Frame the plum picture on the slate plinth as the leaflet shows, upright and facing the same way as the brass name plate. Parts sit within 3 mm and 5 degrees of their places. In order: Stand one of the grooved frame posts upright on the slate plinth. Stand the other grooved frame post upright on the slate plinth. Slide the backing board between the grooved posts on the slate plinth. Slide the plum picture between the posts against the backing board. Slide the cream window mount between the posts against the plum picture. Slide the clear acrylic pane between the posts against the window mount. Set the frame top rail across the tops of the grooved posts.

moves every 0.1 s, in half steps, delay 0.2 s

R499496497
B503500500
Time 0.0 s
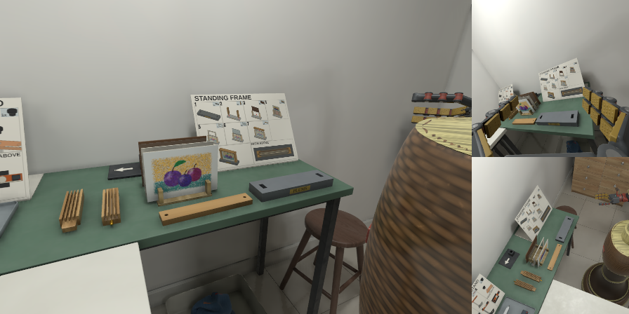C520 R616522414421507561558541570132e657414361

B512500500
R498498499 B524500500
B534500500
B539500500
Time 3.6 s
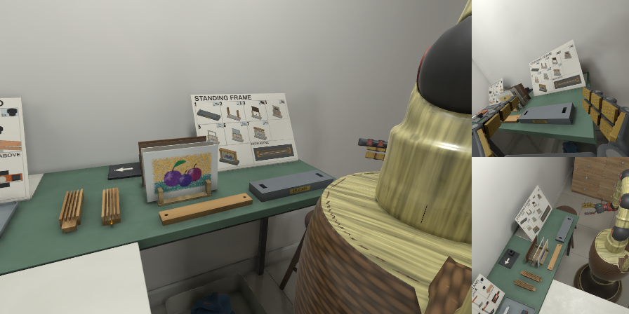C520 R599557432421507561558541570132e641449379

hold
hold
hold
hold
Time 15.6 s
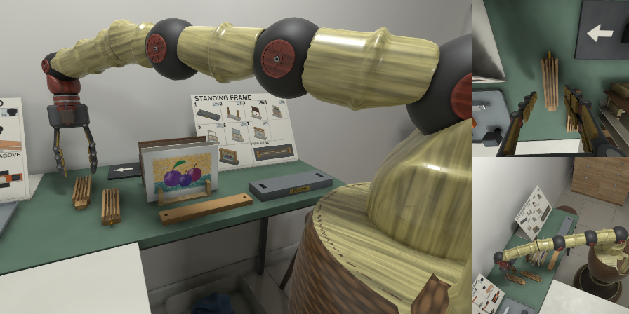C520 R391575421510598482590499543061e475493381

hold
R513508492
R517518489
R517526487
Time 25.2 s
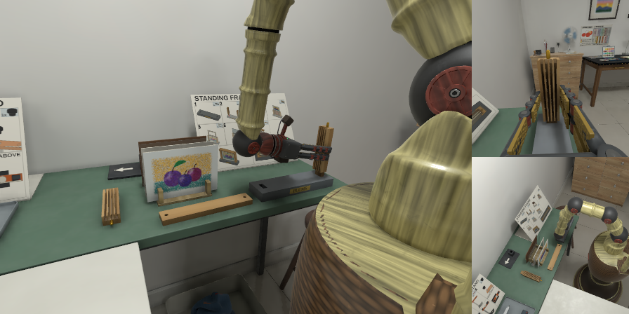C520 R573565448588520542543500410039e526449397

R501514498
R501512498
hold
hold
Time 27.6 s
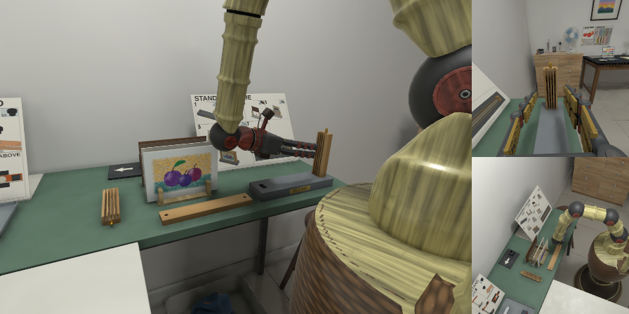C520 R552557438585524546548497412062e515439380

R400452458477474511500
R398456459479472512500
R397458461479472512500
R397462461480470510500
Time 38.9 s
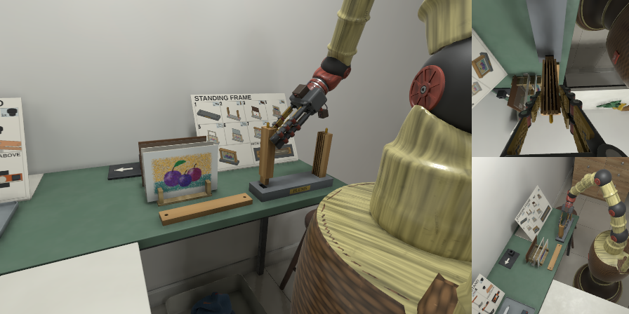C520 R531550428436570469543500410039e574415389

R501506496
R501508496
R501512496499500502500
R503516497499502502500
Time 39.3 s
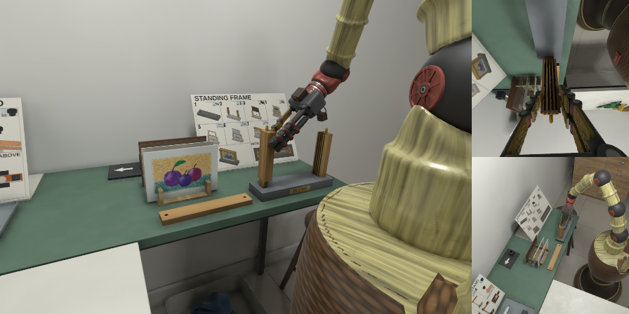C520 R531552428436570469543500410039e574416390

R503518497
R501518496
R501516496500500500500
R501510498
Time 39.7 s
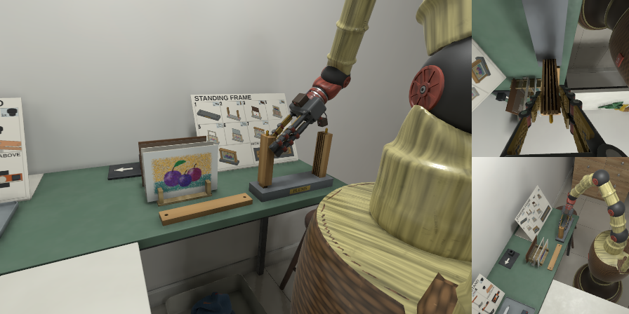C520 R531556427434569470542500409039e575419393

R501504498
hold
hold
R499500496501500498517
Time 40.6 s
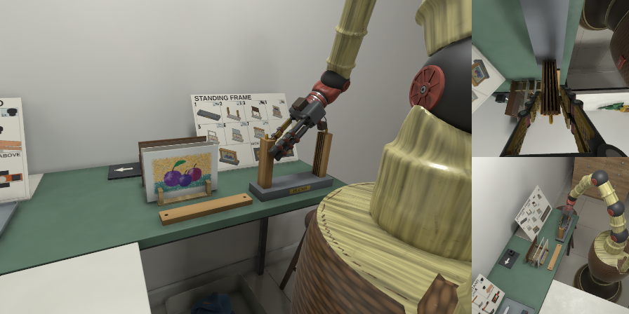C520 R531558427434569469542500409048e575420395

hold
hold
R508484503
R517468506500500500460
R528446512502500501460
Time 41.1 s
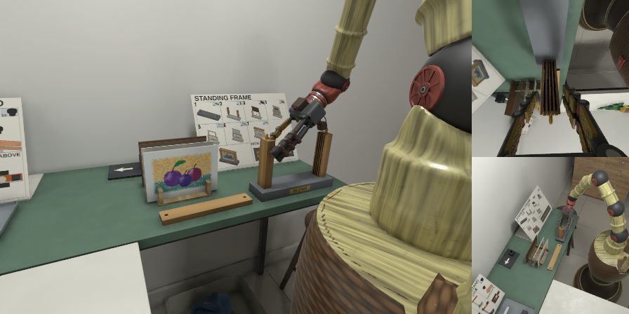C520 R531558427434569470542500409056e575420395

R531432515502500501460
R513426517501500498500
R482432517501500496461
R441442518503498492500
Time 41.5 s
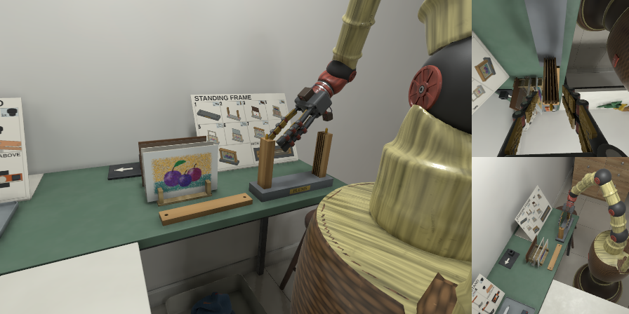C520 R536549430434569470542501409051e577415389

R412450516505498491500
R396460513505500491500
R393468510505500491500
R392476507505500491500
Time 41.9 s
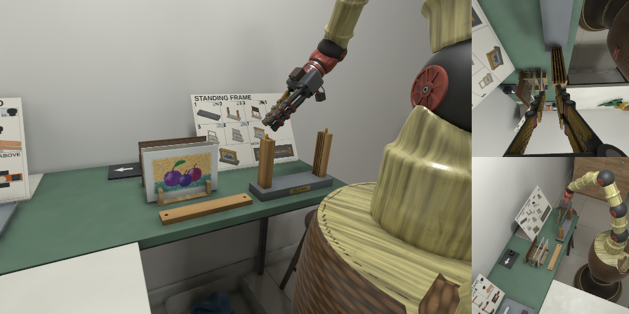C520 R527537434438573471543500410018e571410382

R389482509507500492500
R387488508507502492500
R388492506507502492500
R388496506507500492500
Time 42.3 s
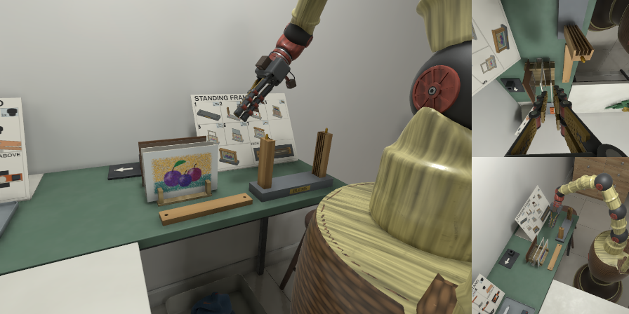C520 R505533437444578474543501410013e561408378

R389500504507500492500
R389508504507500492500
R391514505505502491500
R401528504505502491500
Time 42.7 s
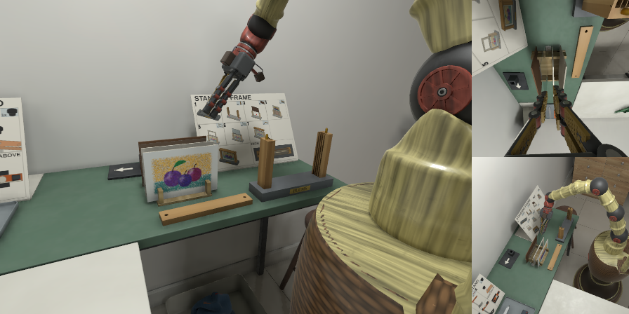C520 R482533438450583477543501410013e549410378

R416538505506502494500
R446542503
R474536502502500501500
R498522499
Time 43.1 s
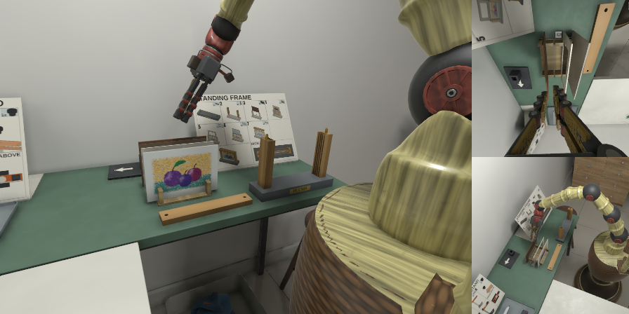C520 R460539440456588481543502410013e536416382

R503506499
hold
hold
hold
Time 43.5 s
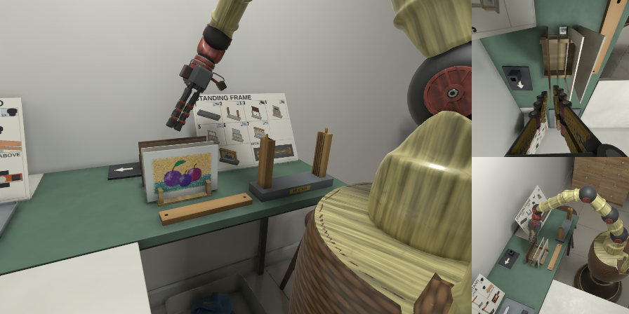C520 R458543440456587481543502410012e534418383

R502498501
hold
R504498501
R504498501
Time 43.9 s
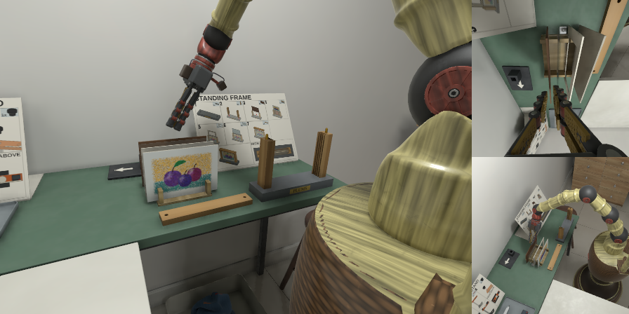C520 R458543440455587481543502410013e534418383

hold
hold
R503496499
hold
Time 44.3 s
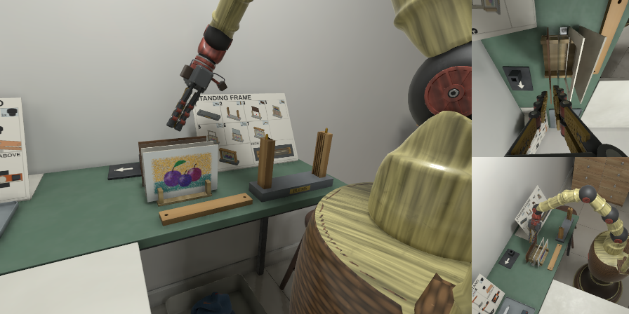C520 R458544440455587481543502410013e534418384

R503502499
R502512501
R502520501
R502522501
R502522501
R502524501
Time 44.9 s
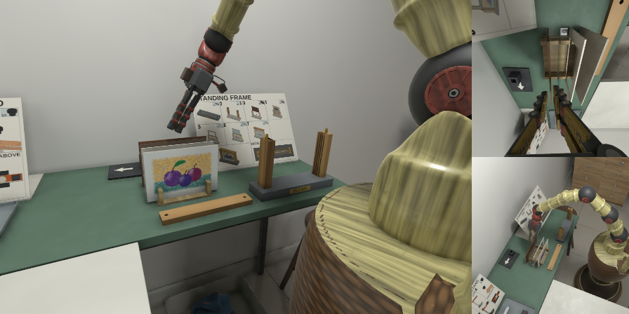C520 R458547441455587481543502410013e533420385

R502524501500500500487
R503522499
R503516499
R503508499
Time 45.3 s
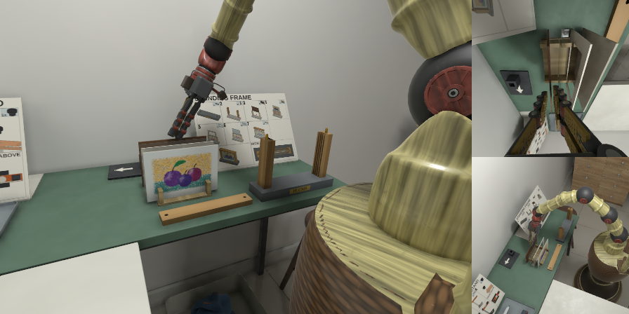C520 R458552441456587480543502410013e532422388

hold
hold
hold
hold
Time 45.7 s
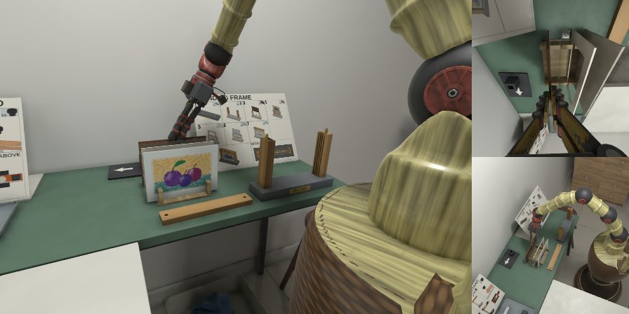C520 R458554441456587480543502410003e532423388

hold
hold
hold
hold
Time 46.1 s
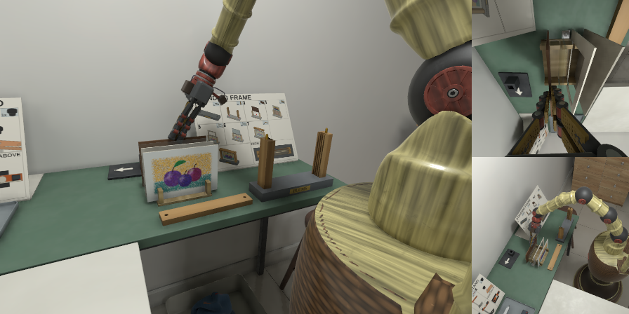C520 R458554441455587480543502410003e532423388

R501496496
hold
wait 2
R501480498
R501460498
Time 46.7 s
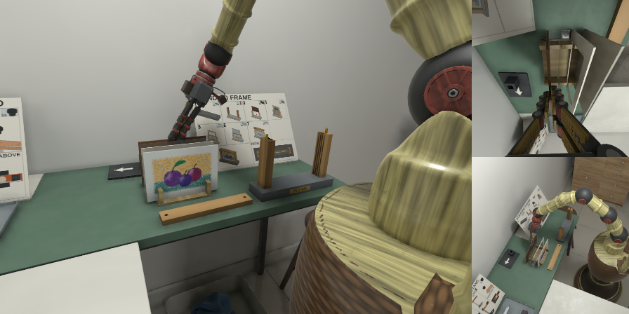C520 R458554441456587481543502410003e532423388

R501430498
R501410496
R501396498
R503394497
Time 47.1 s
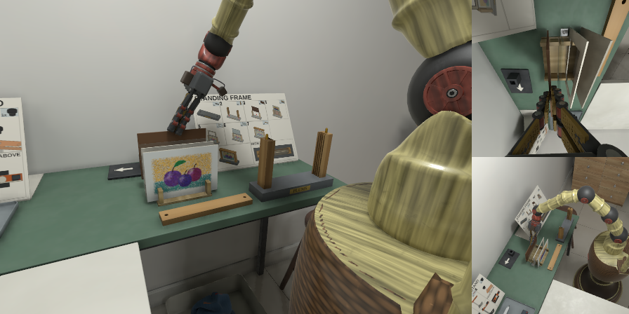C520 R458545441455587481543502410003e533420385

R507390498
R515384499
R530386500
R542390500
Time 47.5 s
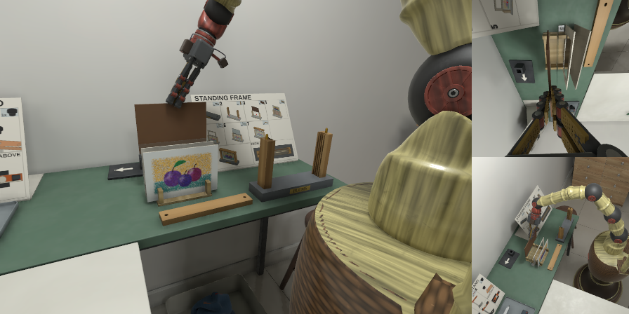C520 R459524440456588481543502410003e539412377

R559400499
R572408499498500499500
R587422498
R596432499
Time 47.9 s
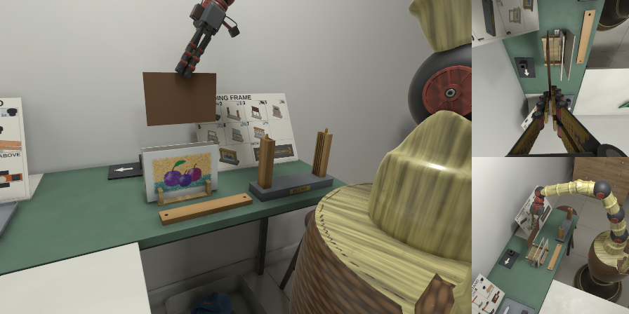C520 R468503441455587481543502410003e547405369

R602442499
R606450500
R610460500
R613470498
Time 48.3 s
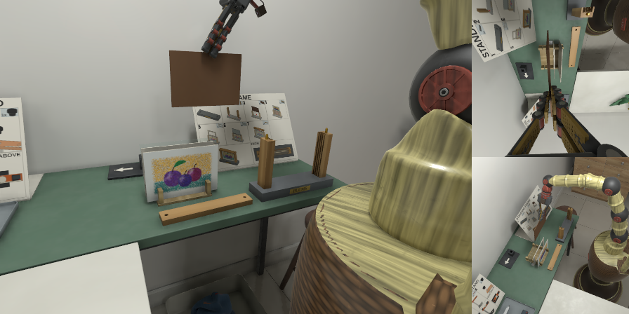C520 R487490441455587481543502410003e556400362

R614478499498498499500
R614484499
R616492500
R616500500499500497500
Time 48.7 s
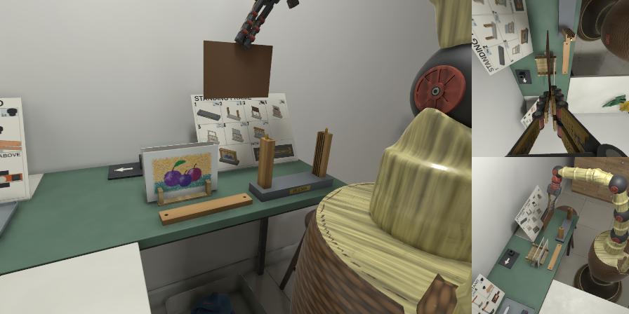C520 R512484441455587480543501410003e566397355

R615510497
R613520498
R606538498499498497500
R597554499
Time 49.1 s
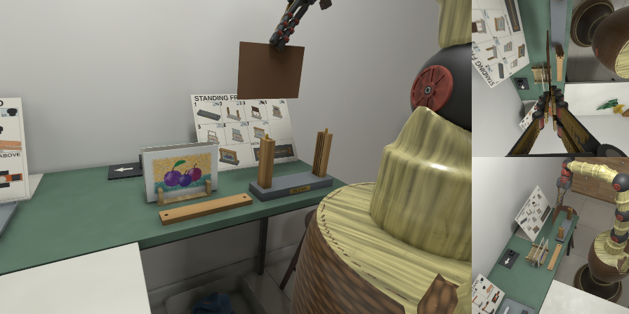C520 R535486441455587479543501410003e571396354

R572572499
R547578497
R523568495
R508548496
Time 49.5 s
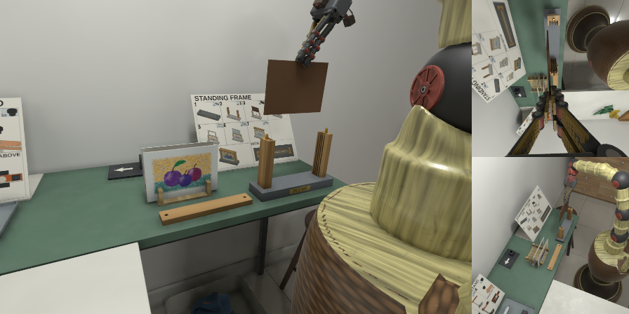C520 R551499441455587478544500410003e575398359

R501522496
R501508496
R501498496
hold
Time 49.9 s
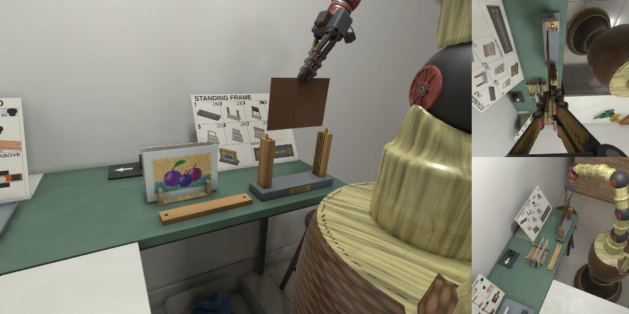C520 R552506441456587478544500410003e575399362

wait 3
R499496496
R498496495
hold
hold
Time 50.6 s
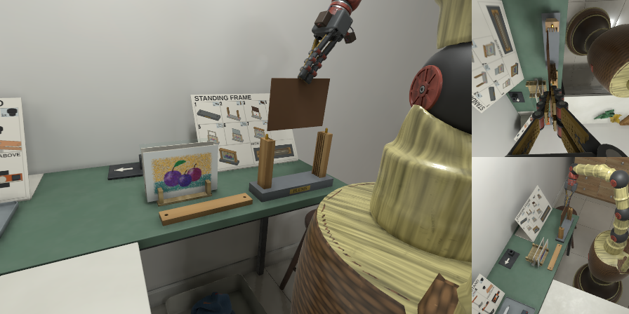C520 R552506441456587478544500410003e575399361

R501496498
hold
R501502496
R504512495
R504518495
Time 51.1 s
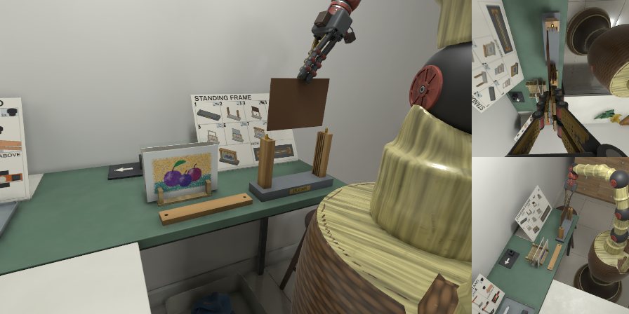C520 R552506441456587478544500410003e575399362

R501516496
R501512498
R501510496
R501510496
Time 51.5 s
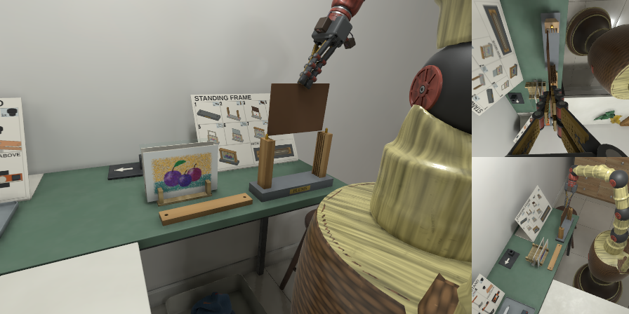C520 R552510441456587478544500410003e575400363

R499510496
R499508497
hold
hold
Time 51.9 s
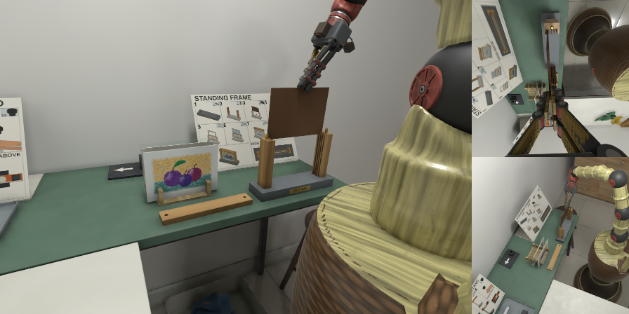C520 R552513441456587478544500410003e575401364

hold
R501512498500502500500
R501532498498502499500
R499562497
R498580499
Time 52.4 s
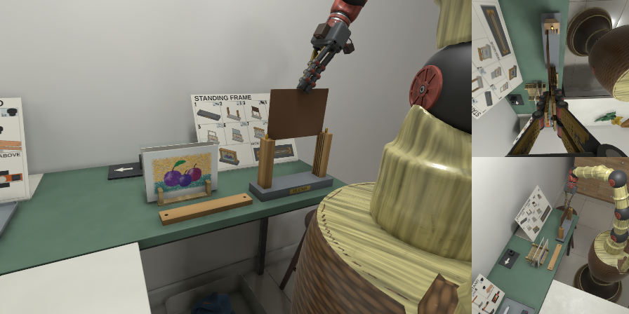C520 R552514441456587479543500410003e575401365

R499594496
R501594496
R502588494
R501576496
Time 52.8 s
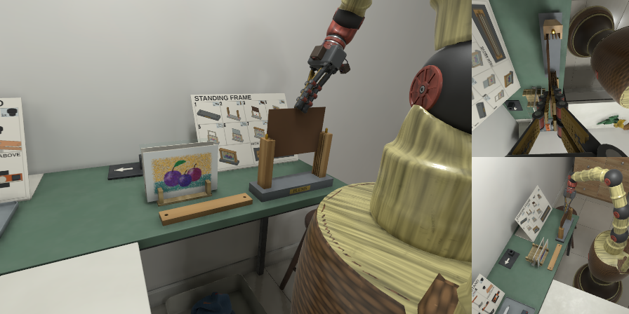C520 R552532441456587477543498410003e576407376

R501554498
R501534498
R501514496
hold
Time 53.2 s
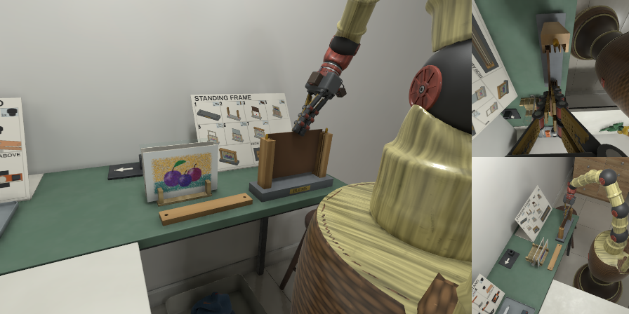C520 R552546441456587477543499410003e577411382

hold
hold
hold
R499498497501500498510
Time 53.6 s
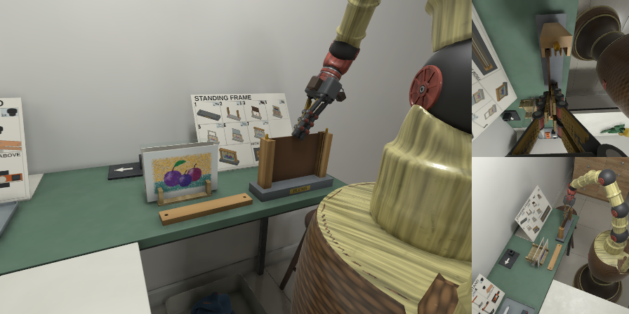C520 R552548441456587478543499410003e577412383

R499498497501500498508
hold
hold
hold
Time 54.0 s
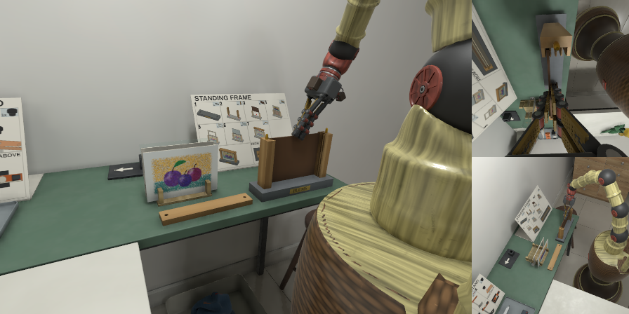C520 R552548441456587478543499410003e577412383

R501496496500500500500
R501496496
hold
hold
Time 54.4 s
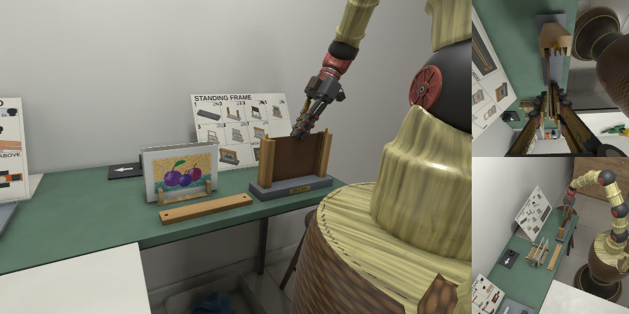C520 R552549441456587478543498410014e577412383

hold
R501480498
R502460501
R502434501
R493422496
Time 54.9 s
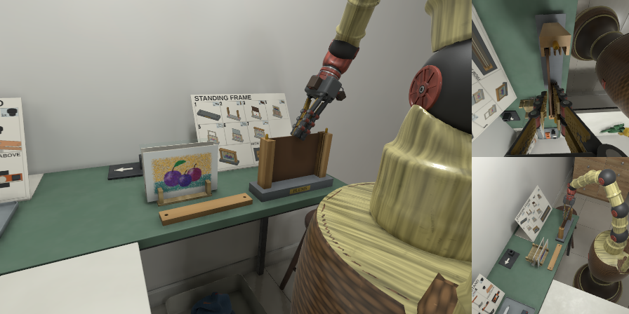C520 R552545441456587478543499410014e577411381

R464420488
R431430479
R406448472503500499500
R397464469
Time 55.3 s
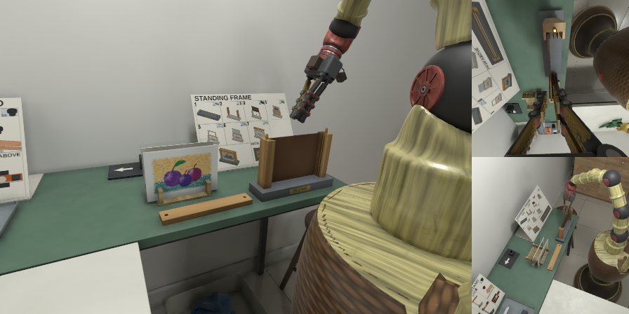C520 R546531439457587478543499410014e573405372

R391478465
R391484465
R390492464501500503500
R390498464
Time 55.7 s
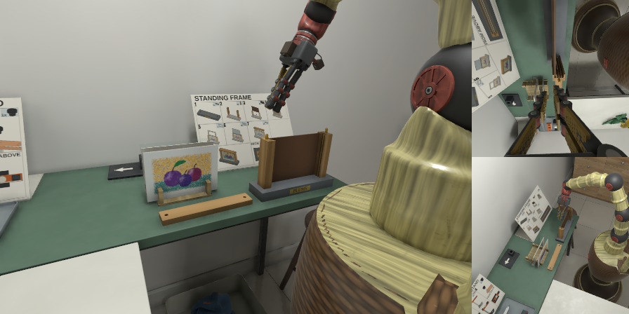C520 R524526433458588479543499410014e566402364

R390504464502500501500
R390506464502500501500
R391510465
R391516465501500503500
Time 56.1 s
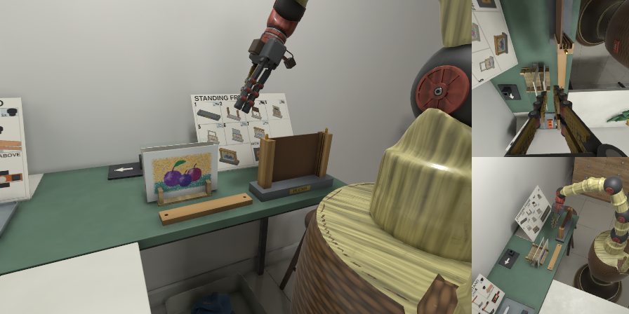C520 R505526428459589480543500410014e561402362

R393526468504500501500
R397534469
R410546472
R428554475
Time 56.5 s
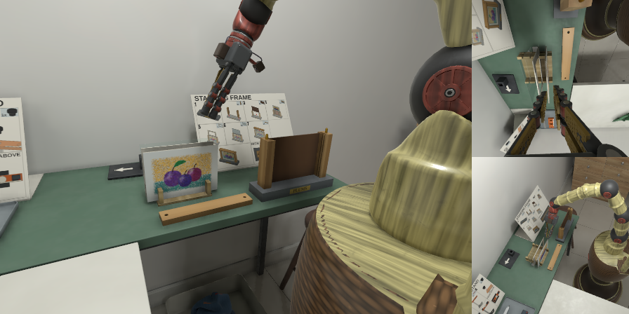C520 R482531421459589482544501410014e553403362

R455552484
R479542493
R498524499
hold
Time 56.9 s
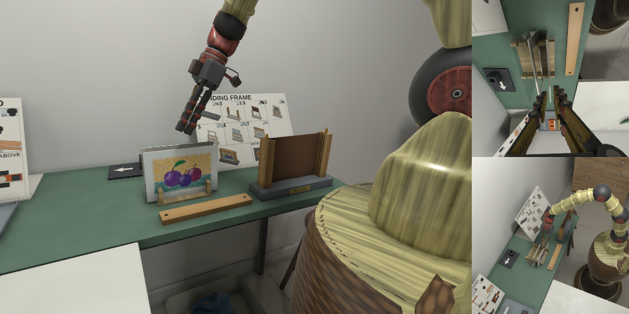C520 R469541417459589482544502410014e543407366

hold
R503498499
hold
hold
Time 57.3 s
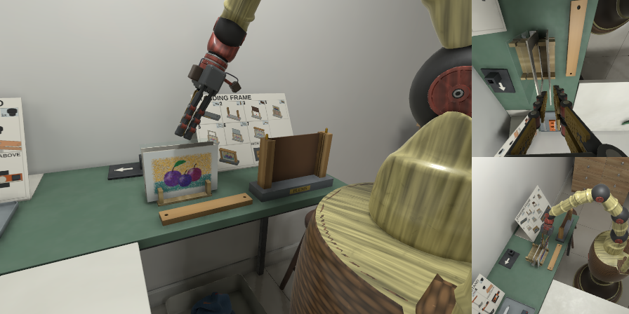C520 R469543417458589482543502410014e542409367

hold
R504498501
hold
hold
hold
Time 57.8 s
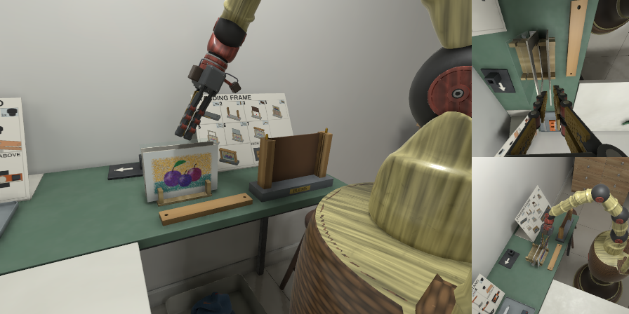C520 R469544417458589482543502410014e542409367

R502508501
R502518501
R502524501
R502522501
R502522501
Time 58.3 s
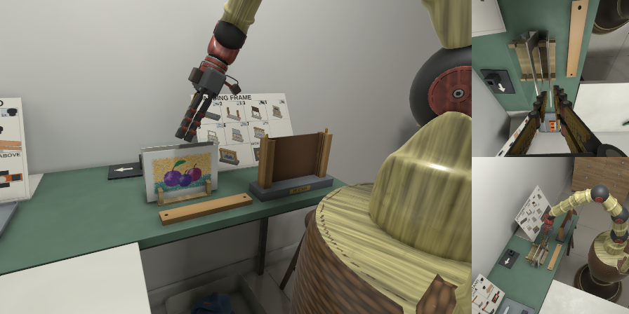C520 R469546417458589482543502410014e541410369

R502522501502500501486
R502522501
R503522499
hold
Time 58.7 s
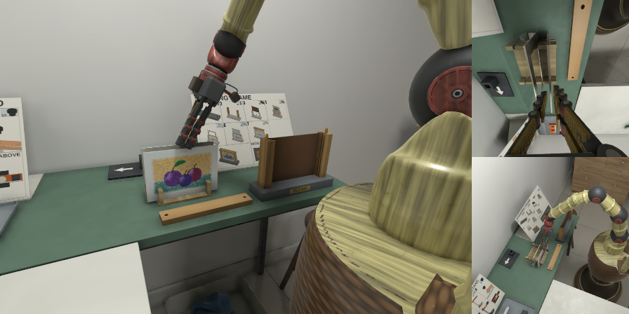C520 R469551418458589482543502410014e539413372

R503502499
hold
hold
hold
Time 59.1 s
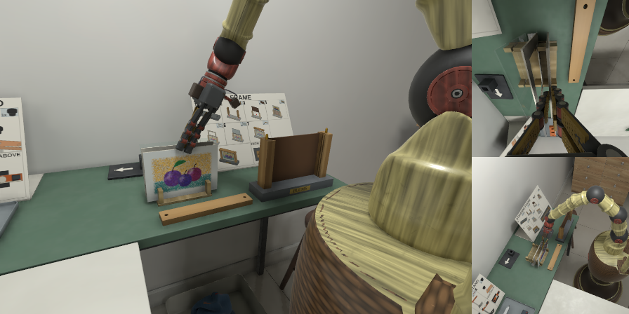C520 R469554418458589482543502410003e539414373

hold
hold
hold
hold
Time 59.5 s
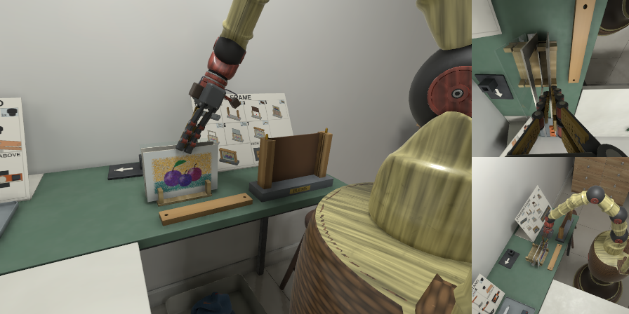C520 R469554418458589482543503410003e539414373

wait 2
R503480499
R503460499
R501434498
R501416496
R501402498
R503396499498500499500
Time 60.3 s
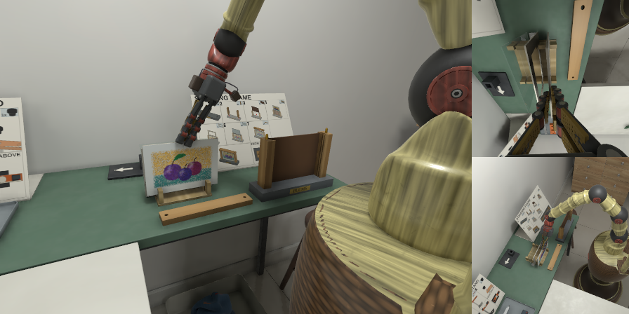C520 R469546418458589483543503410003e542409367

R508392503
R517390506
R533392507
R551398511
